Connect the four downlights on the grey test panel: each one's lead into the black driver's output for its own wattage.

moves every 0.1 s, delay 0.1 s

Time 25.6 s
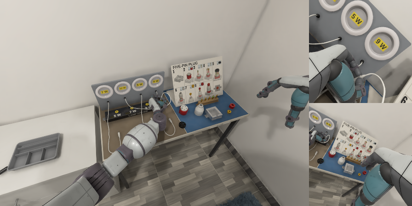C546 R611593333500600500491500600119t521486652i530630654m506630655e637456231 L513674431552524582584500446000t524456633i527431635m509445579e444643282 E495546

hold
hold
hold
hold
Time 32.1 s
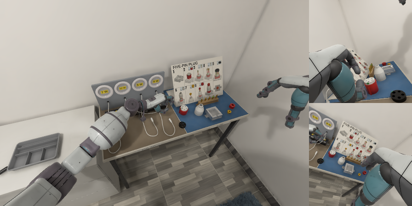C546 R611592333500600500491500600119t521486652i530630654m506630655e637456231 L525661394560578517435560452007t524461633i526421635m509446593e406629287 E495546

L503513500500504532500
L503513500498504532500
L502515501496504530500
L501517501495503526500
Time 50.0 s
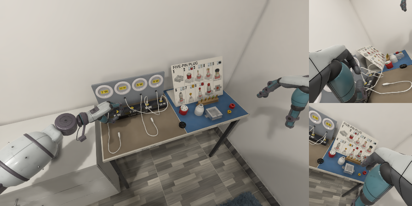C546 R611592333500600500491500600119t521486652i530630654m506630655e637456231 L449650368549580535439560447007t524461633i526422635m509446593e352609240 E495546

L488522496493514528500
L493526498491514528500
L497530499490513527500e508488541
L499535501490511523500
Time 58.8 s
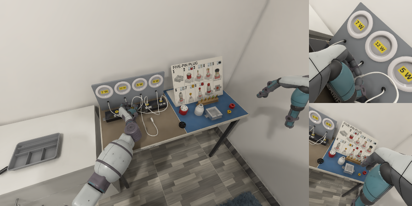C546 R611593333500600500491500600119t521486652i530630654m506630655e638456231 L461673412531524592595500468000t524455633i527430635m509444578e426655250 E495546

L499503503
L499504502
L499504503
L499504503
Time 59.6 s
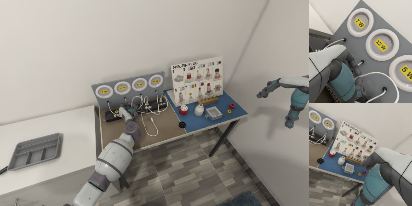C546 R611593333500600500491500600119t521486652i530630654m506630655e638456231 L461674414531524592595500468000t524455633i527430635m509444578e427655251 E495546

hold
hold
L500500499t501492497i502508497m500500501
L500503499t502486493i503513493m500501502
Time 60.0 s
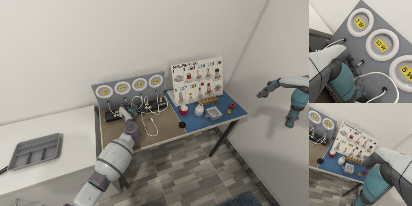C546 R611593333500600500491500600119t521486652i530630654m506630655e638456231 L461674413531524592595500468000t524455633i527430635m509444578e427655251 E495546

L500505499t503481490i504518489
L500508497t503480489i503519488m500501500
L500509496m500500499
L500510495497500501500
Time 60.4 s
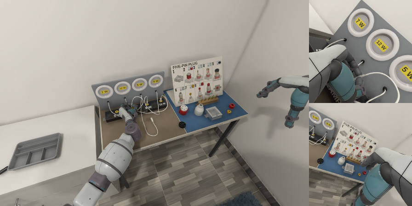C546 R611593333500600500491500600119t521486652i530630654m506630655e638457232 L461676413531524592595500468000t525454632i527430635m509445579e427655251 E495546

L499506496494500502500m500499499
L498507495490500503500
L496507494487500504500
L496507493485500505500
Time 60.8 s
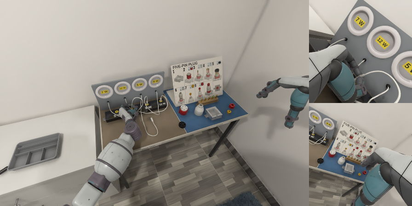C546 R611593333500600500491500600119t521486652i530630654m506630655e638457231 L461676412530535589595500468000t527455633i527430636m509444578e425655251 E495546

L495507492484500505500
L497507494487500504500
L499505497491500503500
hold
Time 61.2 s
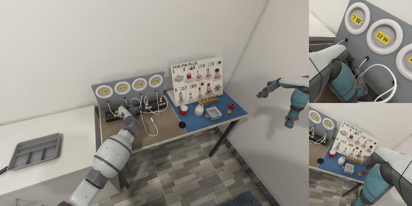C546 R611593333500600500491500600119t521486652i530630654m506630655e638456231 L460678411527551582595500468000t529455634i527430636m509444578e423654253 E495546

hold
L500500499
L499500498
L499499498
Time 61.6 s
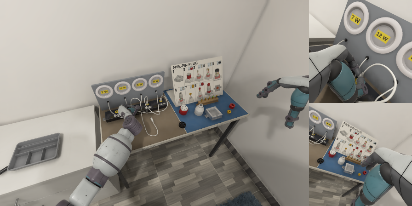C546 R611593333500600500491500600119t521486652i530630654m506630655e638456231 L460678410527552581595500468000t529455634i527430636m509444578e423654254 E495546

L499498498
hold
hold
L500497499t499478488i504521487
hold
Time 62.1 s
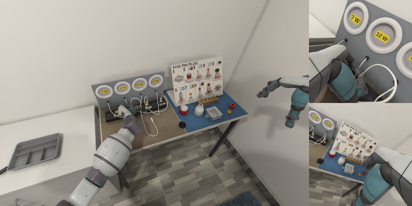C546 R611593333500600500491500600119t521486652i530630654m506630655e637456230 L460678410527552581595500468000t528455634i527430636m509444578e423653254 E495546

L499497498
hold
hold
L499499499t500477487i503521486
Lt499484490i502515490m500501503
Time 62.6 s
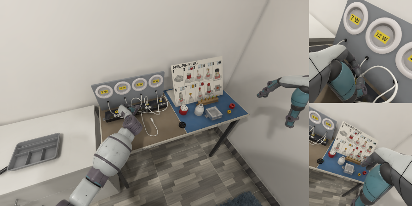C546 R611593333500600500491500600119t521486652i530630654m506630655e637456230 L460678410527552581595500468000t527455635i528430637m509444578e423653254 E495546

L499500499t498496496i500502496m500502509
L499500499t497505499i498493498m500501508
Lt497506499i497491499m500501510
L499500498t498507500i498491500m500500507
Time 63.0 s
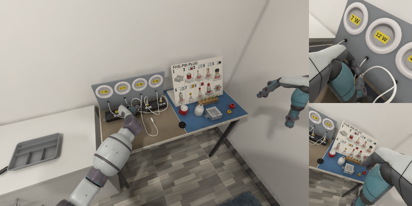C546 R611593333500600500491500600119t521486652i530630654m506630655e638456231 L460678411527552581595500468003t525459633i527425635m509446588e423654254 E495546

L499499496t499504500i499497500
L498498493t500501500
L497496487
L495495480
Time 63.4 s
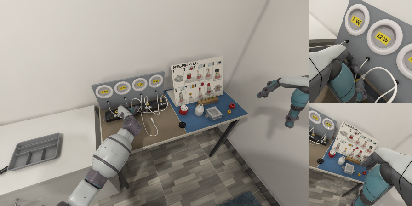C546 R611593333500600500491500600119t521486652i530630654m506630655e638456231 L459677407527552581595500468008t524462633i526422635m509446593e422654251 E495546

L494493469
L495492460501501501500
L496491456505507505500
L496490458510514509500
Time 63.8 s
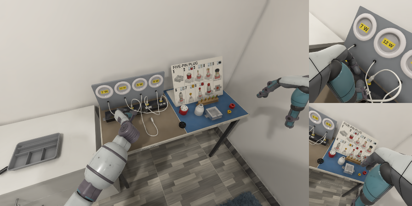C546 R611593333500600500491500600119t521486652i530630654m506630655e638456231 L457673393528551581594503465008t524462633i526422635m509446593e415655238 E495546

L497490467514519513500
L499490477516522515500
L502491485517522517500e458483483
L503491489517522518500
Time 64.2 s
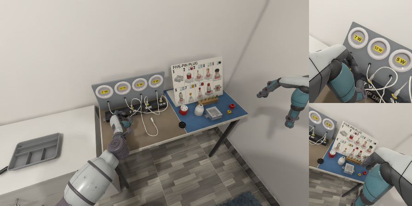C546 R611593333500600500491500600119t521486652i530630654m506630655e638456231 L457668383541542581578530445008t524462633i526422635m509446593e397650227 E495546

L504490492516522519500
L504488494516522520500
L505487495515521521500
L506487496515520521500e465475517
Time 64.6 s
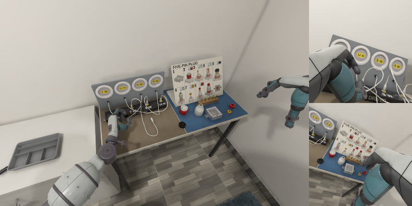C546 R611593333500600500491500600119t521486652i530630654m506630655e638456231 L459663379552538576547561437008t524462633i526422635m509446593e385644226 E495546

L507486498514519522500e458467528
L508484500514518523500e457461534
L508483501513517525500
L508482501513516526500
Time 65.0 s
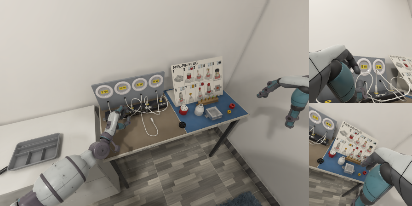C546 R611593333500600500491500600119t521486652i530630654m506630655e638456231 L463657379557542571509582444008t524462633i526422635m509446593e370631236 E495546

L510482501511516527500
L513481502510515527500
L515479504508513528500
L518482505506512529500
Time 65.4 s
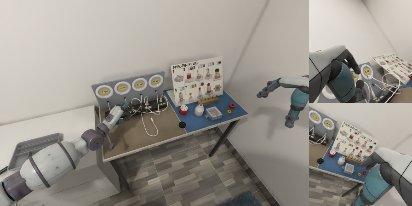C546 R611593333500600500491500600119t521486652i530630654m506630655e638456231 L468650379552553567468585458008t524462633i526422635m509446593e361618247 E495546

L522484507503511531500
L526487509500510531500
L529492511496509531500
L530495514491508530500e517490548
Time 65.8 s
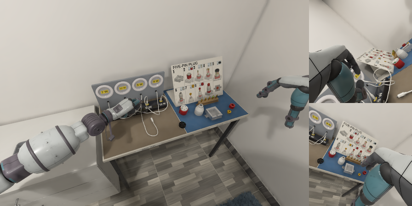C546 R611593333500600500491500600119t521486652i530630654m506630655e638456231 L477646382534571562431563466008t524462633i526422635m509446593e361612260 E495546

L529499515485506528500e522485557
L529502515480506524500e527479565
L527505515476505520500
L527509514473505517500
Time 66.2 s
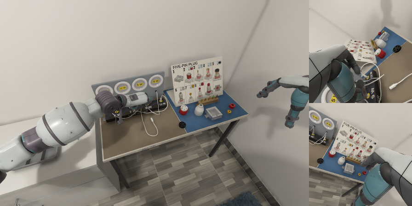C546 R611593333500600500491500600119t521486652i530630654m506630655e637456231 L487648387511591539412527461008t524462633i526422635m509446593e372605283 E495546

L525516513474505512500
L522524511477504508500
L513531507485502504500
L506529503
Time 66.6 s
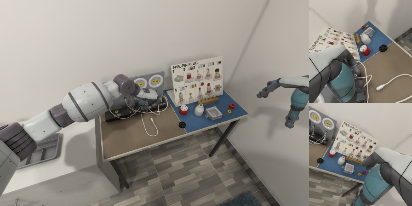C546 R611593333500600500491500600119t521486652i530630654m506630655e637456231 L495657390500600509408504462008t524462633i526422635m509446593e387601301 E495546

L500520500
hold
hold
hold
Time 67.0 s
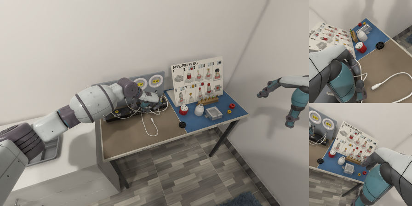C546 R611592333500600500491500600119t521486652i530630654m506630655e638456231 L496662391500600509408503462008t524462633i526422635m509446593e389603301 E495546

hold
hold
L504509491499502499500
L507519482499503499500
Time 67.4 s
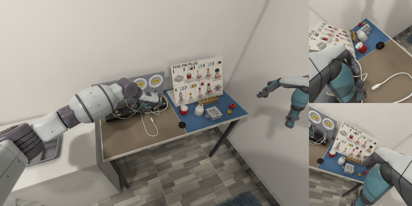C546 R611593333500600500491500600119t521486652i530630654m506630655e637456231 L496663390500600509407504462008t524462633i526422635m509446593e389604300 E495546

L509531478499503499500
L508533483e503513492
L505535490
L502533497
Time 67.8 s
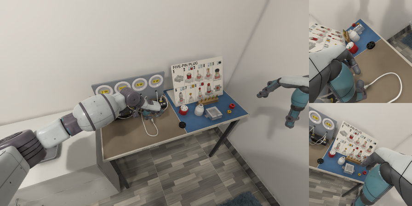C546 R611593333500600500491500600119t521486652i530630654m506630655e638456231 L499676383501600508406504465008t524462633i526422635m509446593e390609297 E495546

L499528504
L497522508
L495514513
L495510513
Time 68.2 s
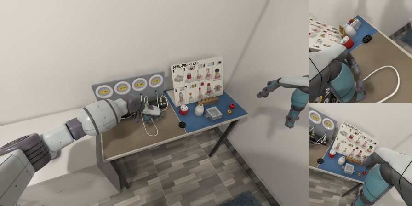C546 R611593333500600500491500600119t521486652i530630654m506630655e638456231 L498685385502600508406504465008t524462633i526422635m509446593e394612296 E495546

L496506511
L497504508
L498504504
L500505502t500498500i500501500
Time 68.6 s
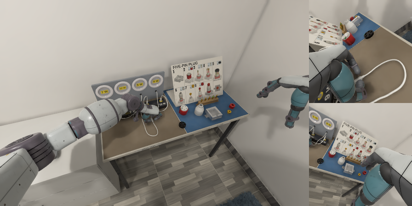C546 R611593333500600500491500600119t521486652i530630654m506630655e638456231 L497687389502600508406504465008t524462633i526422635m509446593e395613297 E495546

L500505500t500495500i500504500
L500504500t500495500
Li500504500
Lt500498500i500504501
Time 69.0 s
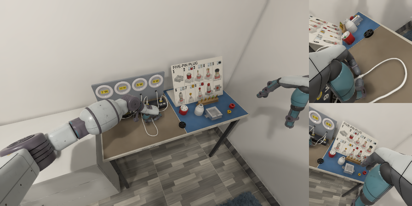C546 R611593333500600500491500600119t521486652i530630654m506630655e638456231 L497688389502600508407504465001t524457633i527426635m509446593e396613297 E495546

Lt500498500i500504501
Lt500497500i500504501
Lt500500499i500501500
Lt501496498i501504498m500500497
